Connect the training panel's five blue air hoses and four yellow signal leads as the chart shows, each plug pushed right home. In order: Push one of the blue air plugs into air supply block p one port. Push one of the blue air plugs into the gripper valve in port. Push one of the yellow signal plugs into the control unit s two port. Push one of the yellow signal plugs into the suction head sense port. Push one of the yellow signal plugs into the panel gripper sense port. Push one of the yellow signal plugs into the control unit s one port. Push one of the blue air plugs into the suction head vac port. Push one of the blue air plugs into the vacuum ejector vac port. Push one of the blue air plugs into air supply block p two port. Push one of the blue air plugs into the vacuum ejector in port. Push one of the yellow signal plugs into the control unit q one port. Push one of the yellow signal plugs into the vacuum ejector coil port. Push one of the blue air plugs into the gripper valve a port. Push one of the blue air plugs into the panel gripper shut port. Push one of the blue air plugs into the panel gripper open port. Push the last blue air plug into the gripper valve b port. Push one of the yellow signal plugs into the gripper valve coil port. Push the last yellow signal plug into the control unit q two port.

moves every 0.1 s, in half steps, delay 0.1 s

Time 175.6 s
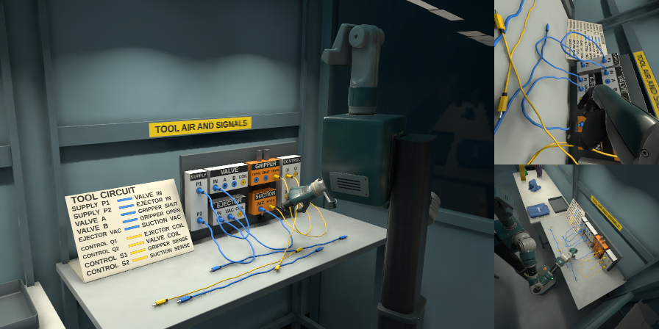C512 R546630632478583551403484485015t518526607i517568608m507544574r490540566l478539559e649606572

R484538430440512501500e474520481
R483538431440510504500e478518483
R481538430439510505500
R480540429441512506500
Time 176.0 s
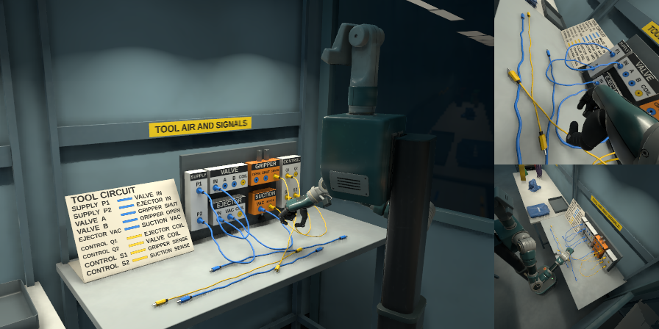C512 R543639615481597512402480502015t518526607i517568608m507544574r490540566l478539559e643610568

R475546429442514507500
R471550424445514507500
R468550421457512507500
R469548424470510506500e477514441
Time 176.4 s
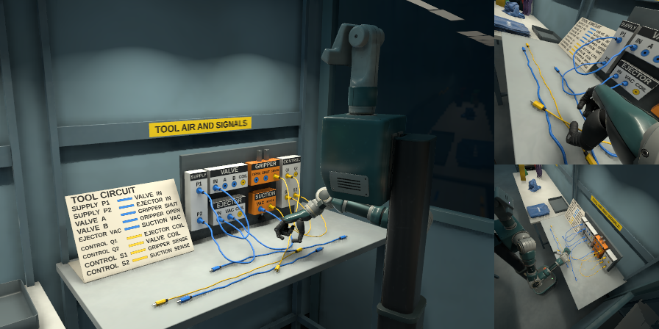C512 R537649598475593472404480520015t518526607i517568608m507544574r490540566l478539559e638614561

R471538435483508503500
R477526451
R487514472
hold
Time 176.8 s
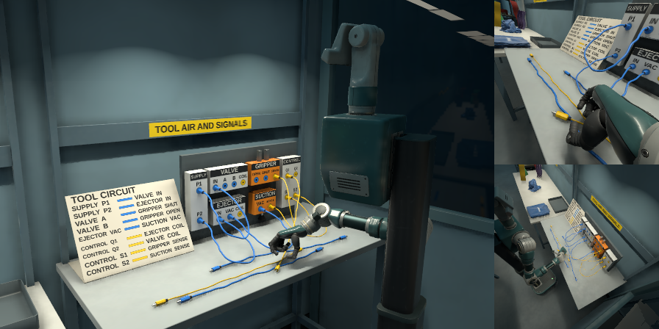C512 R531657584471587460406481528015t518526607i517568608m507544574r490540566l478539559e634617550

hold
R500500500
hold
hold
R497502501
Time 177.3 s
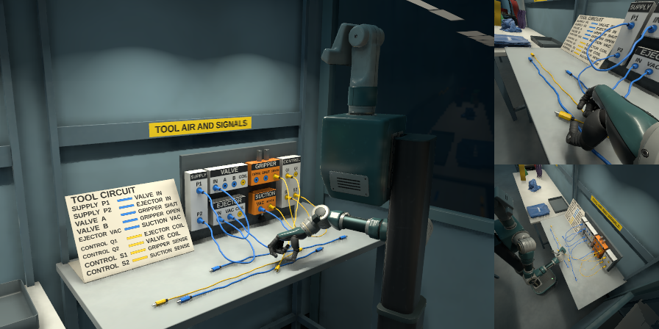C512 R531657583471587460406481528015t518526607i517568608m507544574r490540566l478539559e634617549

hold
hold
R500500500
hold
hold
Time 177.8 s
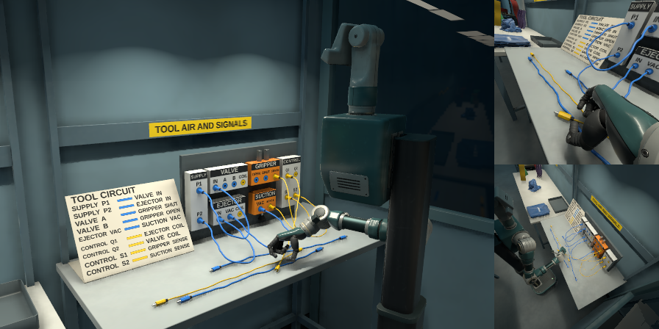C512 R531658583471587460406481528015t518526607i517568608m507544574r490540566l478539559e633617550

hold
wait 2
R492504487500504500500e504498501
R484510477498508499500e507498500
R484516477498508499500e507498500
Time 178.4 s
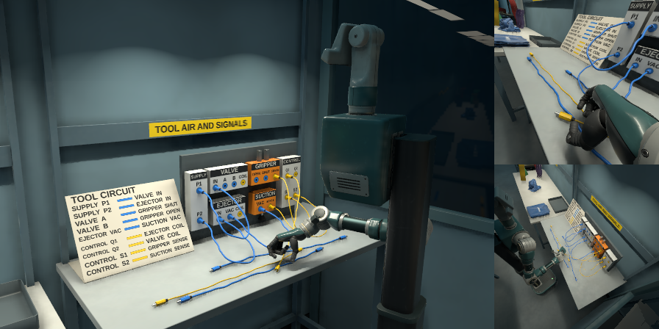C512 R529659582470587460406482530015t518526607i517568608m507544574r490540566l478539559e634617550

R489520483500506500500e506498502
R495522489e508496510
R499522497e509496516
R500518500e504498512
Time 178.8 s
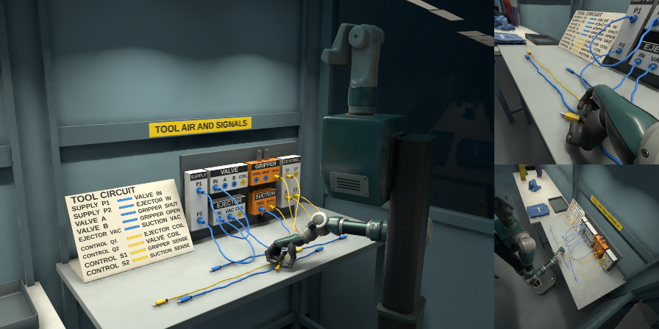C512 R528663579469587461408482534015t518526607i517568608m507544574r490540566l478539559e635616550

R498512499
R498508496t499501500
Rt499501500
hold
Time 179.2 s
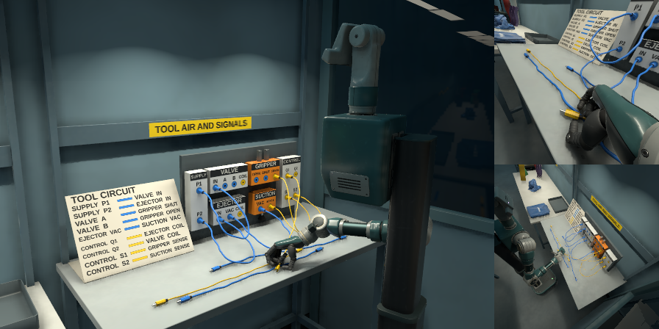C512 R528664580469587461408482534014t518526606i517568608m507544574r490540566l478539559e635616552

R498506496t498500500
R501504496
R506502494
R513498492t498500501
R519498489498500499500
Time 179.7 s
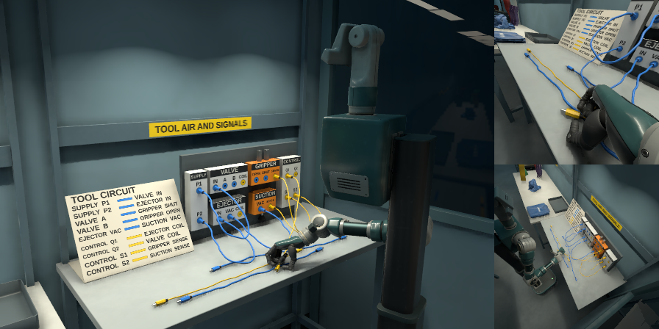C512 R528664579469587461407482534013t517528606i517568608m507544574r490540566l478539559e636616552

R521500490499500494500
R514504493496500485500t499499501
R508506496492500480500
R502504497496500485500t500498501
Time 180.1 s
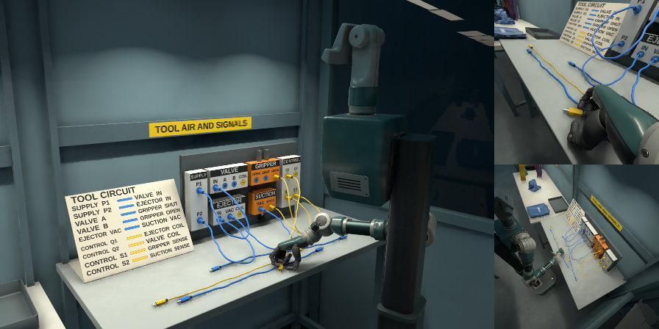C512 R532665578476588459407490534013t516527607i517568608m507544574r490540566l478539559e638615551

Rt500498500
R501502498t500497500
hold
Rt501498500
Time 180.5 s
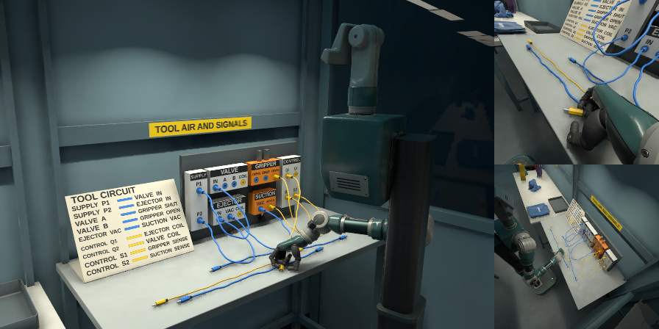C512 R533665578480588458406495534015t516526606i517568608m507544574r490540566l478539559e637616552

Rt501504500i501495500
R498500499
Ri500495500
R499498497t500502500i500494500
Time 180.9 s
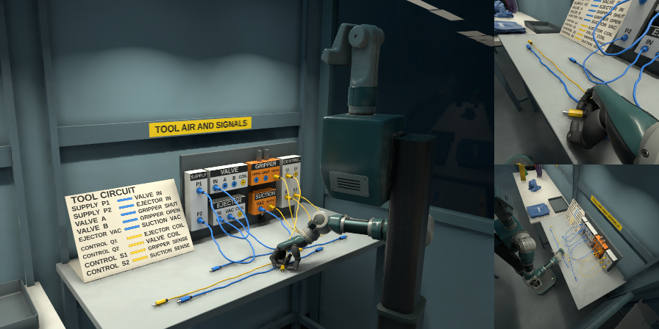C512 R533665578480588458406495534010t517529606i518564608m507544574r490540566l478539559e637616552

Rt500502500i501494500
Rt500502500i501494499
Rt500503500i501494499
Rt500501499i500497498
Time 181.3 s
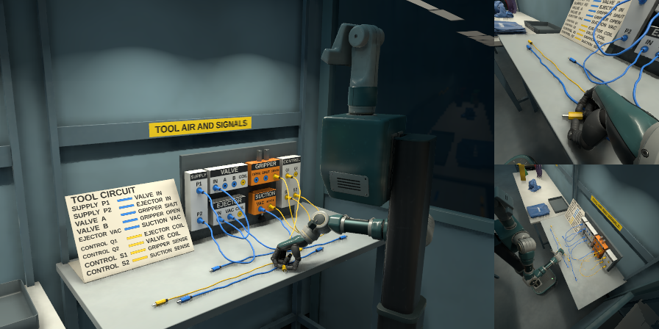C512 R533665578480588458406495534005t517531607i518559608m507544574r490540566l478539559e637615552

Rt501510495i502490494m500500498r500500498l501500498
Rt502518490i503483489m500500497r500500497
Rt503521489i504481488m500500497r500500497l501500497
Rm500500497r500500497
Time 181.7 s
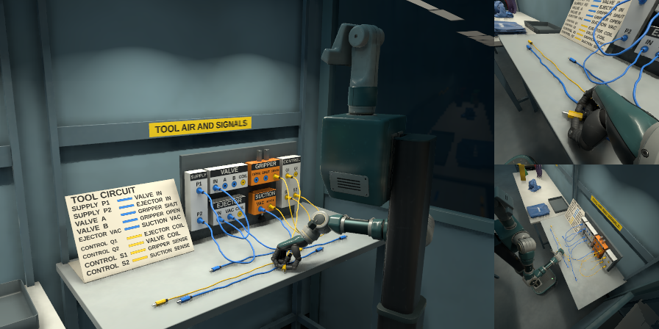C512 R533665578480588458406495534002t518533606i519557607m507544572r490540564l479540558e637615551

Rt502520488m500500497r500500497l500500498
Rt502521487i504480486m500500497r500500497l500500498
Rm500500497r500500497l500500498
hold
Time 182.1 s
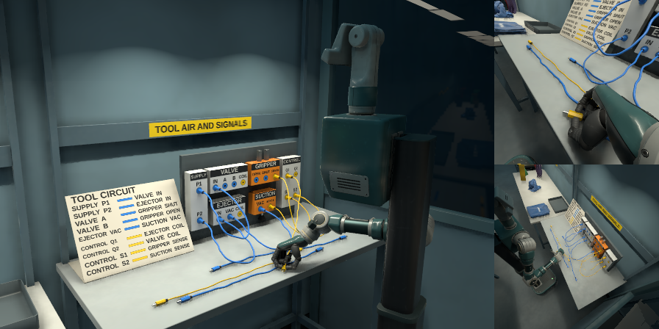C512 R533665578480588458406495534001t518534606i519556608m507544568r490540560l479540555e637615551

Rm500500497r500501497l500501498
R498490499498500499500
R498468499
R498448503497510501500t502521487m500501498r500501499l500501498
R497438512496528499500
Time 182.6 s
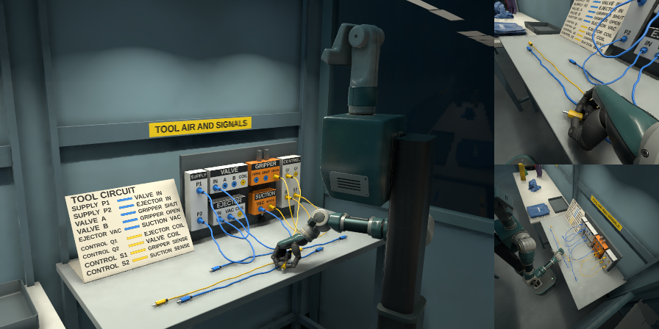C512 R533662578480588457406495534001t518534606i519557608m507544565r490541557l479541552e637615552

R496440521491542499500e498498463
R493452529487554498500i505479485r499501499e503496478
R489464538487558498500e501500488
R484470549487560498500e486508496
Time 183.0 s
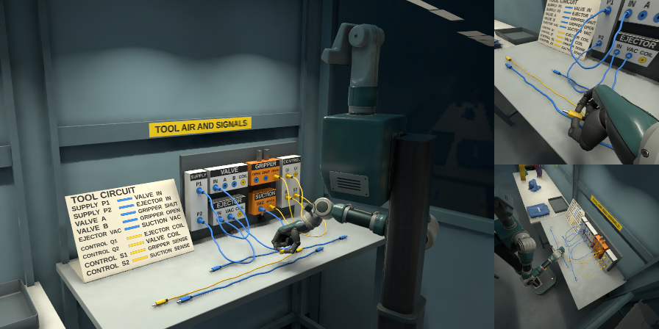C512 R532650582468585459420499560001t518534606i518557609m507545563r490542556l478541551e637615546

R475474563486560500500e468516508
R469480580486560500500e452522526
R463484596487560498500e441526545
R459488605487560498500e438522569
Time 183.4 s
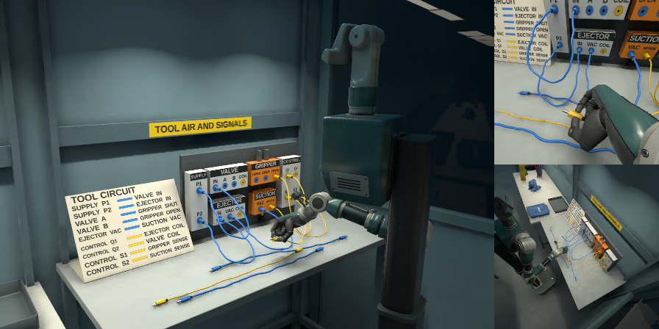C512 R526644596452582468453507588001t518534606i518556609m507545563r490542556l478542551e631618547

R457490606487560498500e436516582
R460492601487560498500e425514573
R463492588487562498500e421510561
R466494576487562498500e424502560
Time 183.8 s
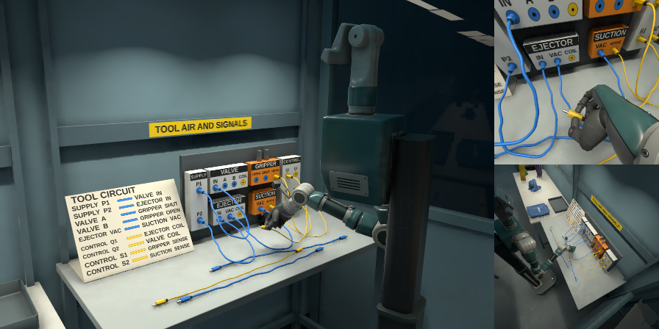C512 R517642620442580483495517598001t518534606i518556609m507545563r490542556l478542551e617622563

R470496567488560497500e424498553
R474500557487560498500e429492553
R476500547487560498500e431488550
R478502543487560498500e432484548
